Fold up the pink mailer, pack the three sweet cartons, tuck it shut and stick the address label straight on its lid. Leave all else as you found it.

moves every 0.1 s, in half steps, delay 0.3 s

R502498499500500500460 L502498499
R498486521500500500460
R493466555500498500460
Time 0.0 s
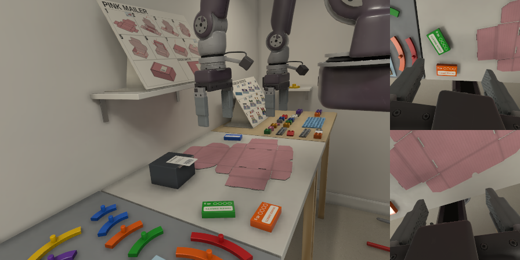C516 R569548451501600500567500574094e588423442 L514537403500600500567500574094e536418382

R489452577500496500460
R488448585501496502460
R488448585503498500477
R486448584502498499500
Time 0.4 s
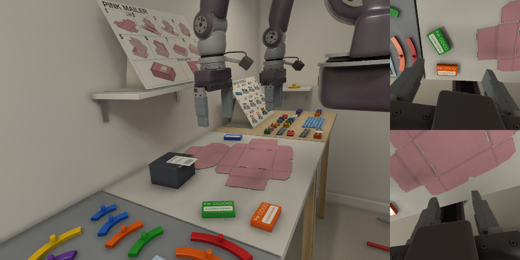C516 R568543459500600499567500575038e591421445 L514537403500600500568500574094e536418382

R485448582502496499500
R486448584
R488454573502498499500
R491466556502498499500
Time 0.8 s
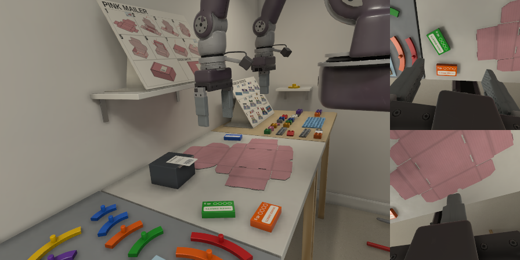C516 R565532478500600499565501576000e597417450 L514537403500600500567500574094e536418382

R496480532
R498490511501498502500
hold
hold
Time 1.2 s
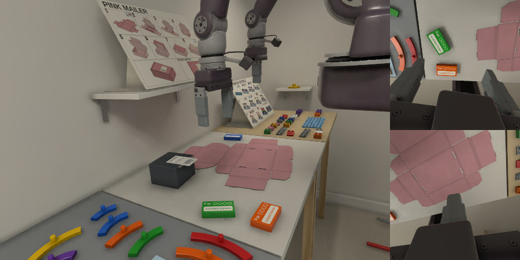C516 R562524492500600499564500577000e599418455 L514537403500600500567500574094e536418382

hold
hold
hold
R503498498
hold
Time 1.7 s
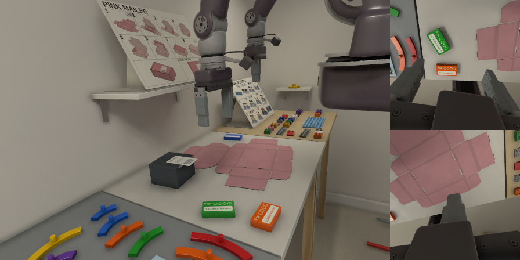C516 R562523493500600500563500578000e599418456 L514537403500600500567500574094e536418382

hold
hold
B499496503
B498487509
B496475518
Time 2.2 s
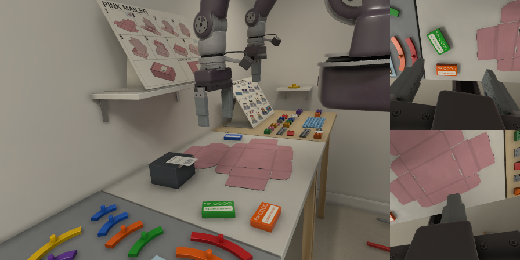C516 R562523493500600500563500578000e599417456 L514537403500600500567500574094e536418382

B494463527
B493452535
B493445540
B492440544
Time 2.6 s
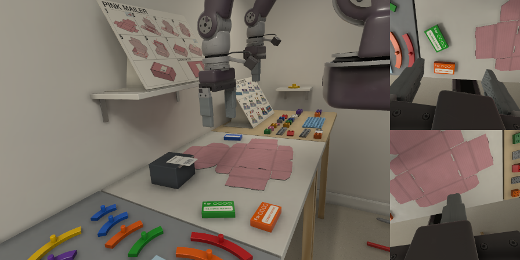C516 R562523494500600500560500580000e601417459 L518537403501600500565499576094e540417383

B491438546
B491438546
B492442543
B493447539
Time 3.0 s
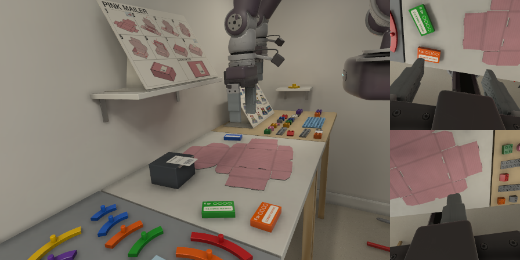C516 R568523504500600500550500587000e609417472 L535537408500600500555500584094e557417390

B494455533
B495466525
B496478516
B498490507
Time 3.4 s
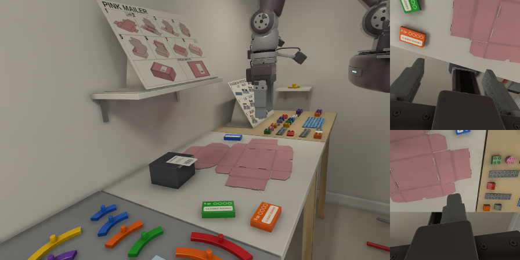C516 R571523516500600499537501593000e616418491 L551537415500600500543500590094e578418401

hold
hold
hold
hold
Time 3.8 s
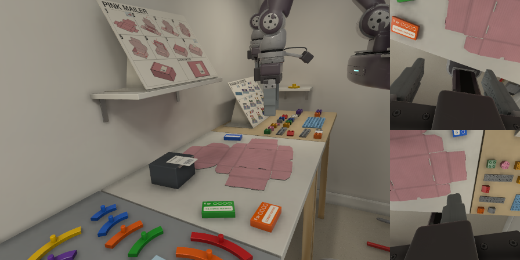C516 R571523517500600500534500594000e618417494 L554537417500600500540500592094e582418404

hold
hold
hold
hold
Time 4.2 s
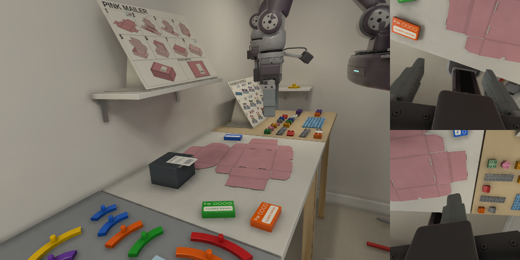C516 R571523517500600500534500594000e618417494 L554537417500600500540500592094e582418404

hold
R502504499 L502504499
R503514500e498516501 L503514500e500516500
R503526500e500530500 L503526500e502530499
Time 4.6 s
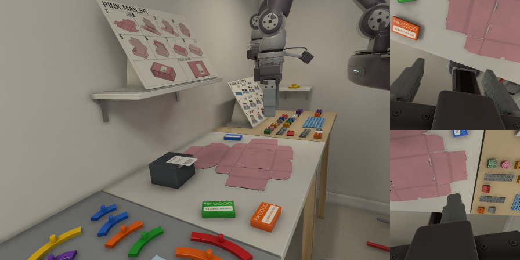C516 R571523517500600500534500594000e618417494 L554537417500600500540500592094e582418404

R502538499e500540500 L502538499e500540500
R502546499e497546502 L502546499e494546502
R502550499e497548502 L502550499e492548503
R502546499e497544502 L502546499e496546501
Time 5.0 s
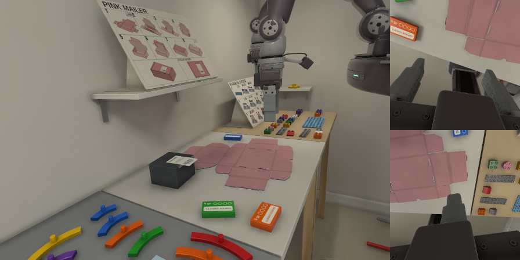C516 R571528517500600500534500594000e618421494 L554541417500600500540500592094e582421404

R503538498e500540500 L502538499e500540500
R503536498e500540500 L502536499e502540499
R502538499e500542500 L503538498e500542500
R502540499e498544501 L502540499e498542501
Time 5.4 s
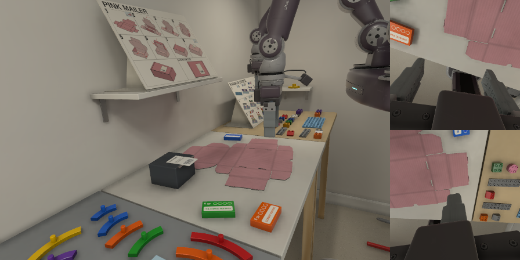C516 R571539517500600500534500594000e617431495 L554552417500600500540500592094e581431405

R502540499e498542501 L500542500e498542501
R502540499e498542501 L500540500e498542501
R503538500e500542500 L502538499e500540500
R503536500e500540500 L503536498e502540499
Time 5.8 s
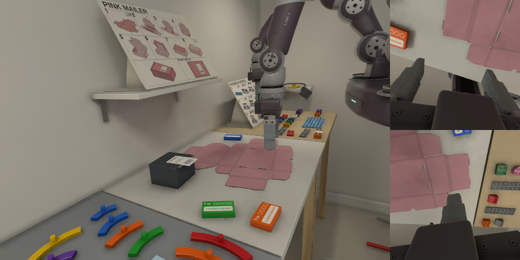C516 R571547517500600500534500594000e617439495 L554561417500600500540500592094e581440404

R502538499e500540500 L503538500e500540500
R502540499e498542501 L503540500e498542501
R502538499e500540500 L502538499e500540500
R502534499e502540499 L502534499e502538499
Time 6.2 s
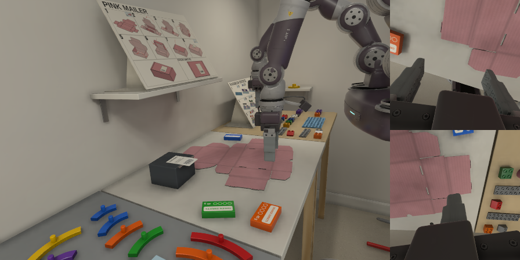C516 R571557517500600500534500594000e617451495 L554571417500600500540500592094e581451404

R502528499e503536498 L502528499e508534497
R502518499e503526498 L502518499e508524497
hold
hold
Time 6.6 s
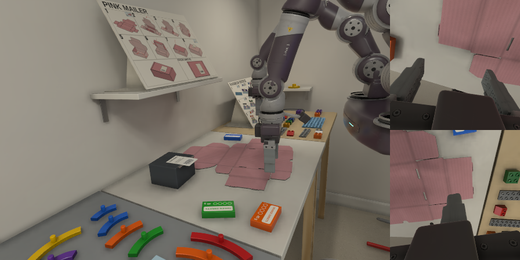C516 R571564517500600500534500594000e617457495 L554578417500600500540500592094e581457404

hold
hold
hold
R466522505 L468500518500502500460
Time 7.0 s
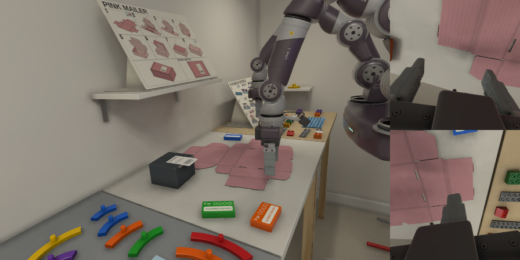C516 R571566517500600500534500594000e618460494 L554580417500600500540500592094e583460404

R434548511 L435500540500502500460
R423568513 L419502549500504500460
R432574512 L419502549500504500460
R456564507501502502500 L424500545501504502467
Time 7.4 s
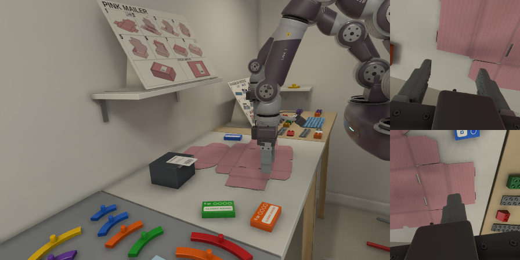C516 R566569518500600500534500594000e615462495 L550579419500600500541500591058e581461405

R475548503 L426500544
R488524501 L427508545501502502500
R497506500 L431520545501504502500
L446528534
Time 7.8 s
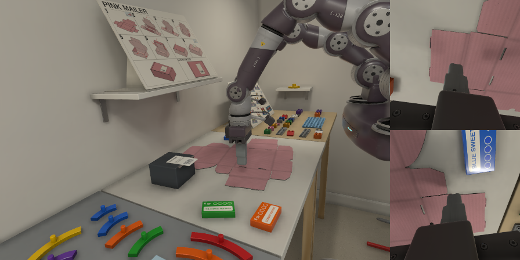C516 R554584520501600500535500594000e602477499 L532580430501600500543500590000e573469410

R502500499 L466528522
L485518511
hold
hold
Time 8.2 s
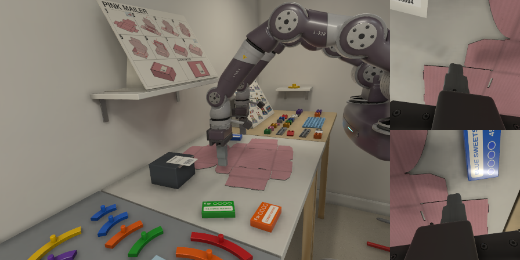C516 R553586520500600500535500594000e601480499 L519584438501600500545500589000e565480415

hold
hold
hold
hold
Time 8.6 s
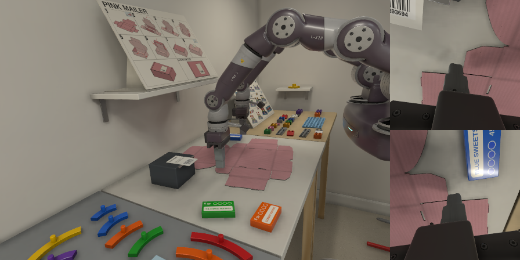C516 R553586520500600500535500594000e601480499 L518586439500600500545500589000e563483416

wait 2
R502526499 L504518502
R500552500 L505538504
R498550501 L502540503
R500532500 L500528500
R502518499 L502516499
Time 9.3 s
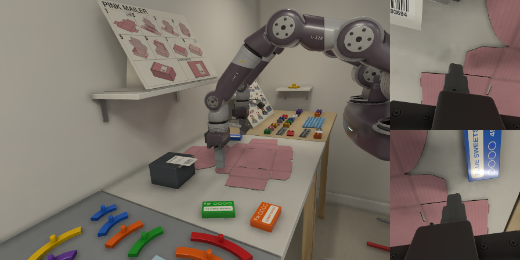C516 R553588520500600500535500594000e600482500 L518588439500600500545500589000e563484416

R503510498 L503510498
R502504499 L503506498
hold
hold
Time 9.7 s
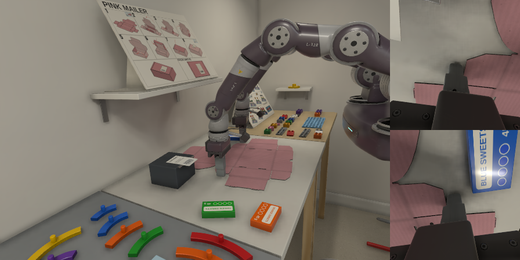C516 R553597520500600500535500594000e597487501 L518594440500600500545500589000e561488417

L502504499
L503500500
R497500492 L505500506
R495502486 L507500513
hold
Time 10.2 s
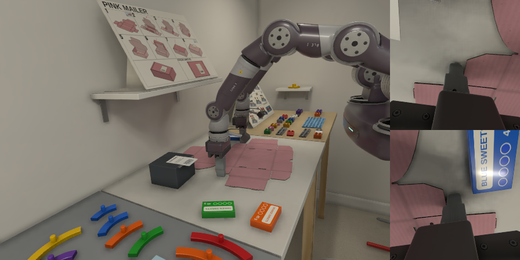C516 R553597520500600500535500594000e597488501 L518594440500600500545500589000e561488417

hold
R499502496 L502500503
hold
hold
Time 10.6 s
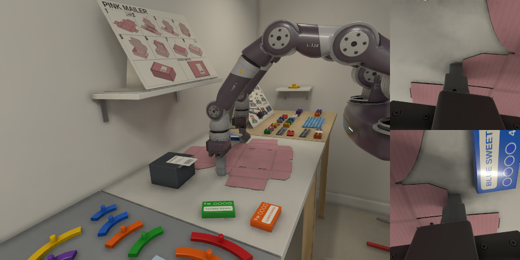C516 R552597519500600500535500594000e597488500 L518594441500600500545500589000e562489418

R499498496 L502496503
R499496496500500503500 L502494503501500502500
R498486494504500516500 L504484505508500514500
R499476491509500530500 L505476506514500527500
R499470486512498533500 L507468510518502532500
R497470482509500533500 L509468516519500530500
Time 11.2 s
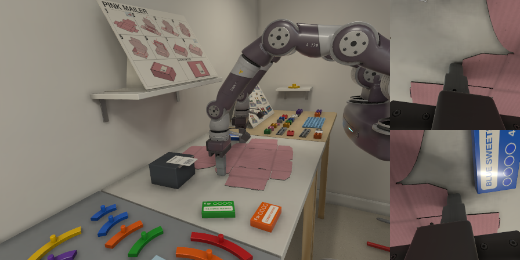C516 R552597519498600501536499593000e597488500 L518594442498600500544501590000e562488418

R495472479496508525500 L511470519522492516500
R494474477482514516500 L511474519525486497500
R490476473474504509500 L512476523524496485500
R487476465472492505500 L513478532522508482500
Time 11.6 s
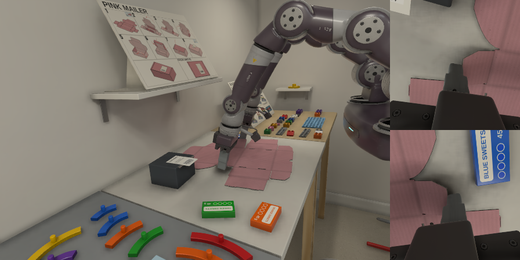C516 R551591518476597509537501593000e603478497 L519588443476596512543499590000e568478416

R481480457478490496500 L518480542512510482500
R480480455486494488500 L520480548500504483500
R482492454491498484500 L521492546496502484500
R483504456493498483500 L522504544493502483500
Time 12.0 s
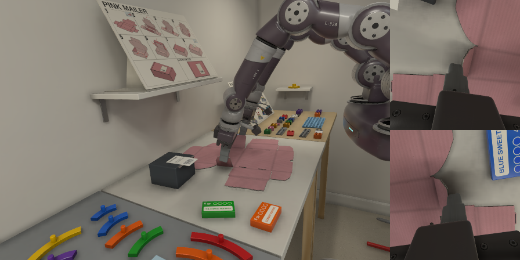C516 R549586511471595492538519591000e607476498 L522583449486595527541481589000e570476413

R481518457493498483500 L521518539493502483500
R484530460493498483500 L518530539494502485500
R487536468493498487500 L515536531495502486500
R491534477495500494500 L511534522497500490500
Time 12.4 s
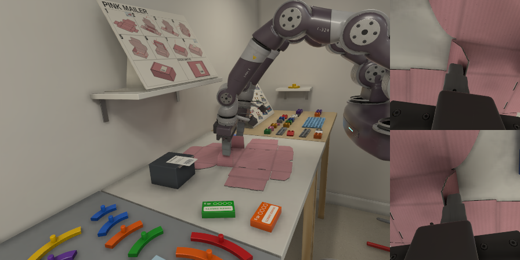C516 R544585502483597485538520590000e602477494 L526582459499597522540480589000e569478418

R495528486498500497500 L508530511499500496500
R498520494 L506522505
R500512497 L504512502
R502500499 L503500500
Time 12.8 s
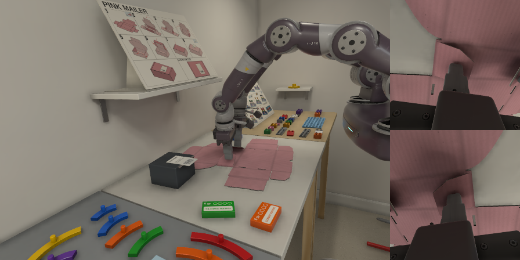C516 R542593495492598481540521589000e595486492 L529590465508598519539479590000e566487424

R502472499 L502472499
R504442499 L502442499
R514422499503500500500 L509422491498500501500
R530422498506502498500 L519422479494498502500
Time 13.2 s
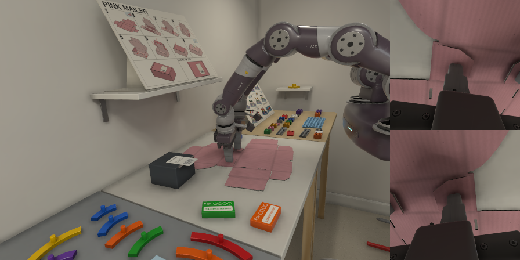C516 R542595495492598481539521590000e594488492 L529592465508598519539479590000e566489426

R556448499506502495500 L537446459492498503500
R583480502506502495500 L554478439492498503500
R594498504506502495500 L562496428491498501500
R597502504506502495500 L562500426491498501500
